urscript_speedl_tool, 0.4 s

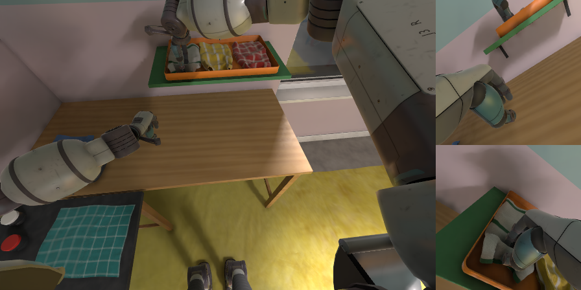R -163 403 741, 0 100 -1, -9 1 100, 17, tips 22 39 154, 30 76 154, 6 77 154. L -292 569 487, -3 94 35, 9 35 -93, 25, tips 21 -35 153, 30 -81 154, 6 -81 154. Base. Head -6 54. Camera 750, 0 81 58, 100 0 0

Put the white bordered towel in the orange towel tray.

speedl(in_tool([0.000, 0.001, 0.005, 0.00, 0.00, 0.00]), a=5) # right
rq_move(204) # right
set_thumb([-0.003, -0.004, -0.001]) # right
set_index([0.000, 0.010, 0.001]) # right
set_middle([0.003, 0.007, 0.000]) # right
speedl(in_tool([0.000, 0.000, 0.000, 0.00, 0.00, 0.00]), a=5) # left
rq_move(201) # left
set_thumb([0.000, 0.000, 0.000]) # left
set_index([0.000, 0.000, 0.000]) # left
set_middle([0.000, 0.000, 0.000]) # left
set_base([0.000, 0.000, 0.000])
set_head([0.00, 0.00])
